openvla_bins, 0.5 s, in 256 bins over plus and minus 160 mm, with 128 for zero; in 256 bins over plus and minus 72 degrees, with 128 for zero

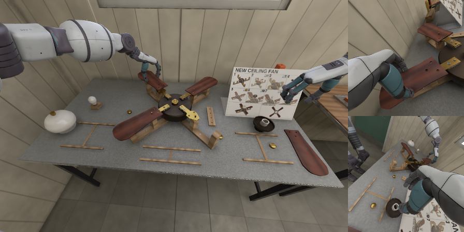R 530 -73 530, 0 66 75, -99 -11 10, 60, tips 21 18 153, 33 98 155, 9 99 155. L -147 -262 829, 1 67 75, -76 49 -42, 68, tips 21 -14 153, 30 -99 155, 6 -106 154. Base. Camera 619, 0 -66 -75

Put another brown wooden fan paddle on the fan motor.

128 128 128 128 128 128 130 128 128 128 128 128 128 128 128 128 129 127 129 128 127 128 115 128 128 128 128 128 128 128 128 128 128 128 128
